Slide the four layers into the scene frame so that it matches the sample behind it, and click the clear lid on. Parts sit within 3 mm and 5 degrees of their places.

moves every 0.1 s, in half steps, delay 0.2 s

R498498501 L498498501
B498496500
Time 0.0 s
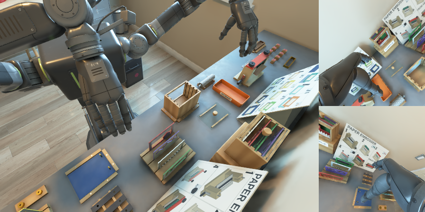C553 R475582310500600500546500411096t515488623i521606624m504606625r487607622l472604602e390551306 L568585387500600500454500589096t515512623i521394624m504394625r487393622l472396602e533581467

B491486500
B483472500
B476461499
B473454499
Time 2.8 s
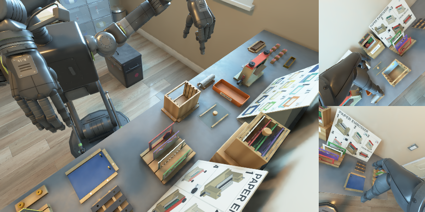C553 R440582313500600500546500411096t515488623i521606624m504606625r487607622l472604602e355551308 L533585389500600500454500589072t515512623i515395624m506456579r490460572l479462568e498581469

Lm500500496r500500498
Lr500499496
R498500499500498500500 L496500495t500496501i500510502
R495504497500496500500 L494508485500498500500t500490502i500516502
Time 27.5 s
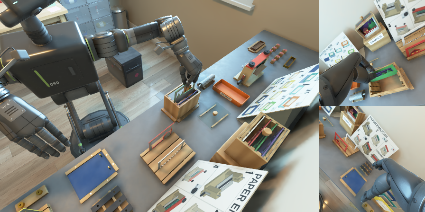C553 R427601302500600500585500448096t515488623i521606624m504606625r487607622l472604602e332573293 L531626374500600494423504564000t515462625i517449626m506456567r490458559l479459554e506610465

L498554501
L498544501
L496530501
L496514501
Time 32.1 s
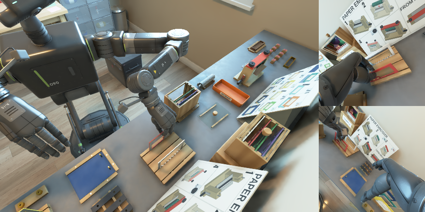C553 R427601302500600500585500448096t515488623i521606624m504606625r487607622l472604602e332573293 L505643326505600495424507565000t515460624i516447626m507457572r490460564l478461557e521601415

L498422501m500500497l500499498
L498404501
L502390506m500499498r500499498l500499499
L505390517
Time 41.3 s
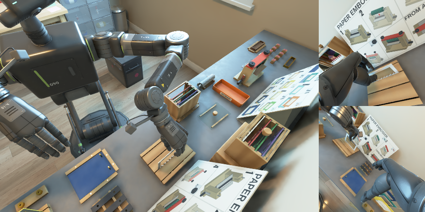C553 R427601302500600500585500448096t515488623i521606624m504606625r487607622l472604602e332572293 L514642307507599493425510565003t515466624i515439625m507456574r490460566l479461560e519597402

Lt500495500i501505500
Lt500495500i500505500
Lt500496500i500505500
Lt500495498i500504498m500500499r500500499l500500499
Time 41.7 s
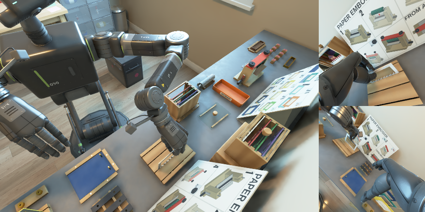C553 R427601302500600500585500448096t515488623i521606624m504606625r487607622l472604602e332572293 L514642307507599493425510565000t515461625i516445626m507456574r490460566l479461560e519597402

Lt501494497i501506497m500500497r500500497l500500497
L498488501i501504497
L498468501i500502498m500500497r500500497l500500497
L498438501m500500497r500500497
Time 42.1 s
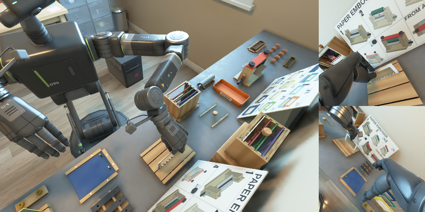C553 R427601302500600500585500448096t515488623i521606624m504606625r487607622l472604602e332573293 L514642307507599493425510565000t515461625i517448626m507456572r490460564l479460558e519597402

L496414501i501504498m500500497l500500498
L497396503
L498390509m500500498r499499498l500499498e491454498
L501398527
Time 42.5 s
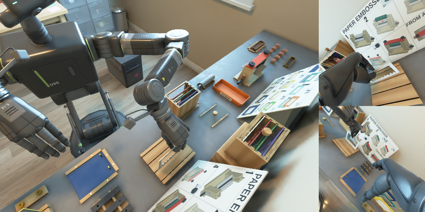C553 R427601302500600500585500448096t515488623i521606624m504606625r487607622l472604602e332572293 L514630307507599493425510565000t515459624i516446625m507456569r491460561l479460555e518592401

L505412555
L509440583502500499500
L513468602503500497500
L513490609
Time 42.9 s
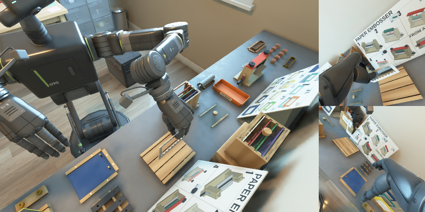C553 R427601302500600500585500448096t515488623i521606624m504606625r487607622l472604602e332572293 L515611314507599493425510565000t515459624i517446625m507456567r490459559l478459554e518587409

L513498611503500497500
L513500611
L512498613503500497500
L511500611
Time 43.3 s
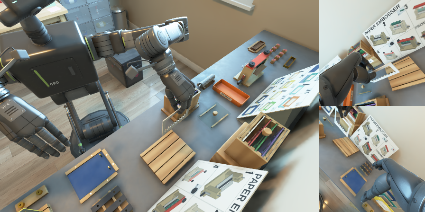C553 R427601302500600500585500448096t515488623i521606624m504606625r487607622l472604602e332572293 L518609335509599494425511566000t515459624i517446625m507456567r490459559l478459554e519592427

L513500611503500497500
L513500609
L513498609503498497500
L511500603
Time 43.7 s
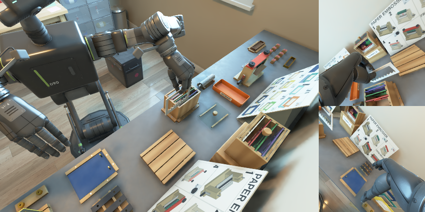C553 R427601302500600500585500448096t515488623i521606624m504606625r487607622l472604602e332572293 L520610357511599495426512566000t515459624i517446625m507456567r490459559l478459554e516600447

L510500591e469546567
L505506569502500499500e471542550
L503514541e478530531
L499514519e485520519
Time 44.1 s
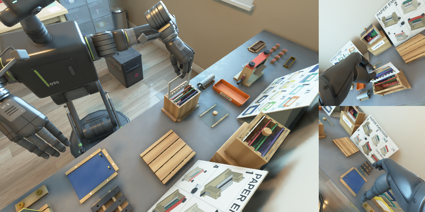C553 R427601302500600500585500448096t515488623i521606624m504606625r487607622l472604602e332573293 L523611378512599496425512565000t515459624i517446625m507456567r490459559l478459554e509610460

L498512507502500499500
hold
hold
hold
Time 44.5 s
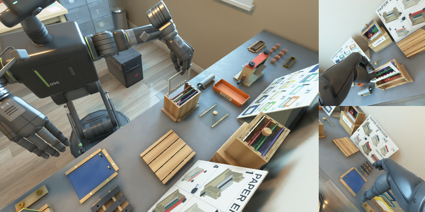C553 R427601302500600500585500448096t515488623i521606624m504606625r487607622l472604602e332573293 L523613381513599497425511566000t515459624i517446625m507456567r490459559l478459554e507612463

hold
L498498501
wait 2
L498498499
hold
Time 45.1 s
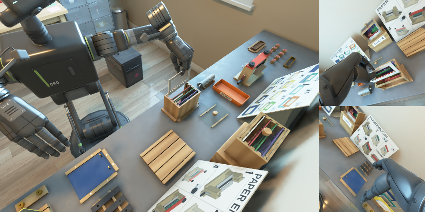C553 R427601302500600500585500448096t515488623i521606624m504606625r487607622l472604602e332573293 L523614381513599497425511565000t515459624i517446625m507456567r490459559l478459554e507612463

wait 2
L496500501
L496504501504502499500
L496508501505502496500
L496508501
L496508501
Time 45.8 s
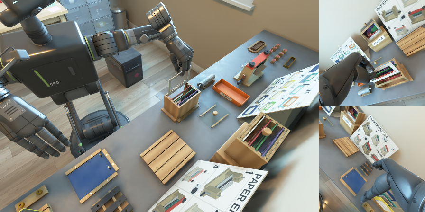C553 R427601302500600500585500448096t515488623i521606624m504606625r487607622l472604602e332573293 L523615381513599499426511566000t515459624i517446625m507456567r490459559l478459554e507612463

L496508499
L495508497
L494508495
L495508497
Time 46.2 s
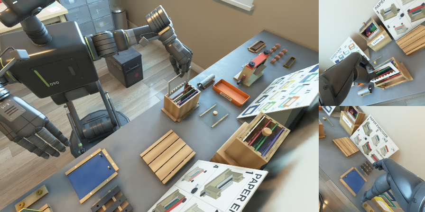C553 R427601302500600500585500448096t515488623i521606624m504606625r487607622l472604602e332573293 L523617381514599499426511566000t515459624i517446625m507456567r490459559l478459554e507612464

L496508499
L496508501
L498508501
L498506501
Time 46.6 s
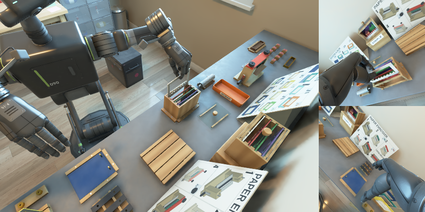C553 R427601302500600500585500448096t515488623i521606624m504606625r487607622l472604602e332573293 L522619380514599499426511566000t515459624i517446625m507456567r490459559l478459554e506613465

hold
hold
hold
L501508504497500505500
L504516505496500507500
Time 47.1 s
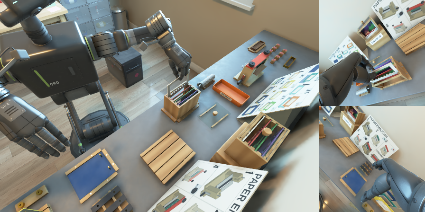C553 R427601302500600500585500448096t515488623i521606624m504606625r487607622l472604602e332573293 L522620380514599499426511566000t515459624i517446625m507456567r490459559l478459554e506613465

L507522509494500508500
L507524509494500508500
L504530505494500508500
L501538502e481520520
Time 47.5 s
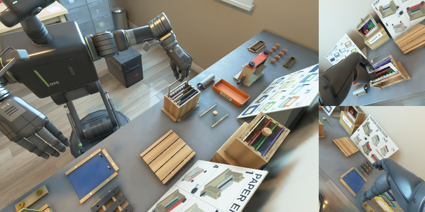C553 R427601302500600500585500448096t515488623i521606624m504606625r487607622l472604602e332573293 L524625382508600496425509566000t515459624i517446625m507456567r490459559l478459554e503616469

L499546502e480522518
L498548501498500501500
L498542501
L498528501
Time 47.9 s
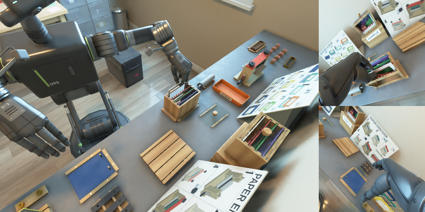C553 R427601302500600500585500448096t515488623i521606624m504606625r487607622l472604602e332573293 L524635382506600494425508566000t515459624i517446625m507456567r490459559l478459554e499620473

L496514501
L498504501t501496499i501506498m500500499r500499500
hold
hold
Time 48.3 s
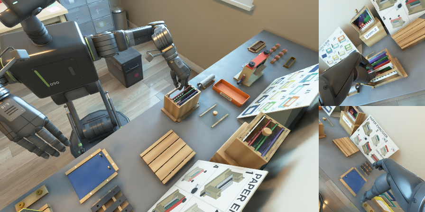C553 R427601302500600500585500448096t515488623i521606624m504606625r487607622l472604602e332573293 L524638382506600494425509566000t515459624i517446625m507456567r490459559l478459554e497620474

hold
Lt500498499i500503499
L498500499t500499500i500499500
Lt500501500
L498498501t500502500i500498500
L498492501t500503500i500498500
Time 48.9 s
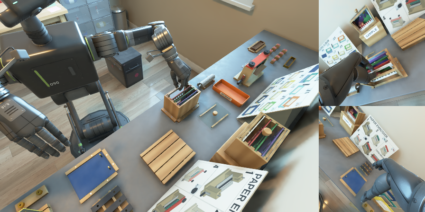C553 R427601302500600500585500448096t515488623i521606624m504606625r487607622l472604602e332573293 L524638382506600494425509566000t515460624i517444625m507456566r490459559l478459554e497620475

L498486501t500504500i500498500
L503470497t500511500i499492500m500500502r500500502l500500502
L516456491t500515500i499486500m500502504l501502503
L550458477502500501500t500518500i499482500m500502504
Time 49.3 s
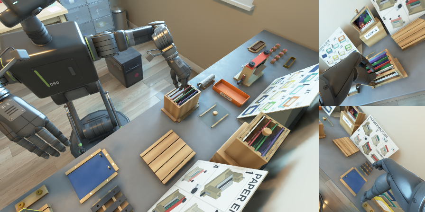C553 R427601302500600500585500448096t515488623i521606624m504606625r487607622l472604602e332573293 L525635382506600494425509566005t515468624i516439625m507456567r490459560l478460555e498620474

L580474467505500503500t500514500i499486500m500501503r500500502l501501503
L602488456506500505500m499498504l500500502
L607496452504498505500r500500502l500500502
L609498452503498503500r500500502l500500502
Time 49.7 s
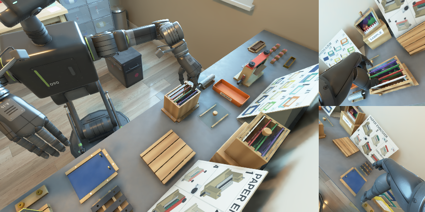C553 R427601302500600500585500448096t515488623i521606624m504606625r487607622l472604602e332573293 L541630375503600497425504566029t515484624i515422625m506457573r490459563l479461558e505613466

L610500454502498501500m500500501r500500502
L608506456504500501500
L600522459505500503500r500501501
L572556469r500501501
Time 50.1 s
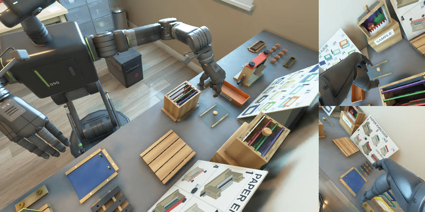C553 R427601302500600500585500448096t515488623i521606624m504606625r487607622l472604602e332573293 L560631367500600499424501566031t515485624i515422625m506456574r490459565l479461560e513606453

L539590485
L512602499
L501592502
L496570501
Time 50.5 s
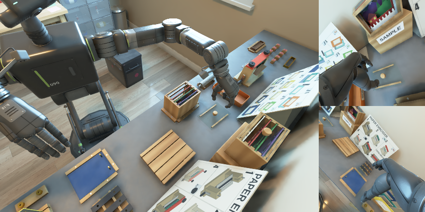C553 R427601302500600500585500448096t515488623i521606624m504606625r487607622l472604602e332573293 L571646363499600501425498566031t515485624i515422625m506456574r490460566l479461560e516605448

L496546501
L496524501
L498512501
L498502501
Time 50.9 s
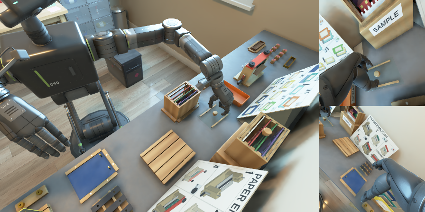C553 R427601302500600500585500448096t515488623i521606624m504606625r487607622l472604602e332573293 L570657363499600501425499566031t515485624i515422625m506456574r490460566l479461560e515607449

hold
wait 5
L499496502
hold
hold
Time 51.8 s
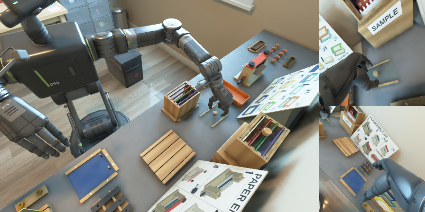C553 R427601302500600500585500448096t515488623i521606624m504606625r487607622l472604602e332573293 L570658363499600501424499566031t515485624i515422625m506456574r490460566l479461560e515607449

hold
L496504501t500497500i500503500
L496514501499498498500t500495500i500505500
L498516501
L498512501t500496500i500504500
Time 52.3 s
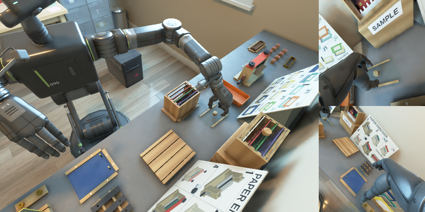C553 R427601302500600500585500448096t515488623i521606624m504606625r487607622l472604602e332573293 L570658363500600500424499565029t515483624i515423625m506456574r490460566l479461560e515607449

Lt500497500i500504500
Lt500497500i500504500
Lt500497500i500504500
Lt500497500i500504500
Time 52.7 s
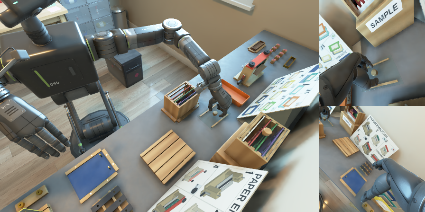C553 R427601302500600500585500448096t515488623i521606624m504606625r487607622l472604602e332573293 L570661363500600500424500565020t515478624i515429625m506457574r490460566l479461560e515607449

Lt500497500i500504500
Lt500497500i500504500
Lt500497500i500505500
Lt500497500i500505500
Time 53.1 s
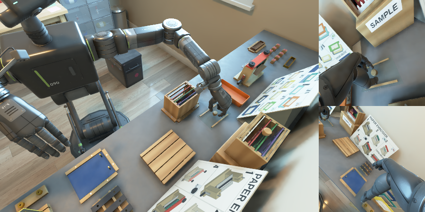C553 R427601302500600500585500448096t515488623i521606624m504606625r487607622l472604602e332573293 L570661363500600500424500565015t515475624i515433625m506457574r490460566l479461560e515607449

Lt500496500i500505500
Li500505500
Lt500501500i500501500
L498494501t500497499i501505498l500500499
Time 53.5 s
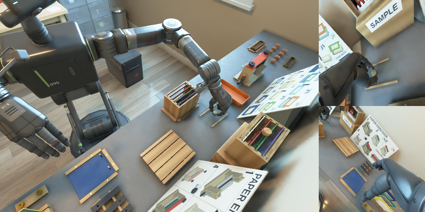C553 R427601302500600500585500448096t515488623i521606624m504606625r487607622l472604602e332573293 L570661363500600500424500565010t516472624i515438626m506457574r490460566l479461560e515607449

L498476501t500492498i501509497m500500497r500500497l501500497
L498452501t500489498i501509497
L498422501m500500497r500500497l501499497
L496402501t501490497i501509497m500500497r500500497l501499497
